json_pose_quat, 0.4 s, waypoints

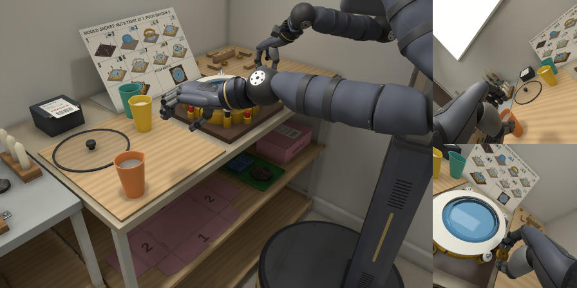R 365 -130 940, 0 0 -100, 96 -27 0, 21, tips 15 27 124, 24 62 126, 6 64 125, -10 42 56, -22 41 51. L 374 354 1000, 50 7 -87, -86 -11 -50, 44, tips 15 -18 124, 21 -76 125, 4 -77 125, -12 -77 121, -27 -78 109. Base. Camera -28 913 1396, 41 -72 -56, -87 -49 -1
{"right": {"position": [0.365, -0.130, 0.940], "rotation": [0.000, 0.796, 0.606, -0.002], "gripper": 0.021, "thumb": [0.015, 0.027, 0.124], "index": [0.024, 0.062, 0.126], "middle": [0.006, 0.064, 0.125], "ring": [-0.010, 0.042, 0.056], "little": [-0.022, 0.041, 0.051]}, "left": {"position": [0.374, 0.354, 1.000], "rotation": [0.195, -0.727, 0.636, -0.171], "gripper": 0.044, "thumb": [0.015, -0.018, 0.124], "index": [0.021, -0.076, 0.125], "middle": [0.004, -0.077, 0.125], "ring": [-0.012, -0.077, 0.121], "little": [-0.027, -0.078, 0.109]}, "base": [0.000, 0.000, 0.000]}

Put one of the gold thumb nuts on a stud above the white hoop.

{"right": {"position": [0.366, -0.112, 0.929], "rotation": [-0.003, 0.780, 0.626, 0.001], "gripper": 0.006, "thumb": [0.016, 0.041, 0.121], "index": [0.023, 0.055, 0.124], "middle": [0.006, 0.059, 0.123], "ring": [-0.011, 0.042, 0.056], "little": [-0.021, 0.041, 0.051]}, "left": {"little": [-0.027, -0.079, 0.109]}}
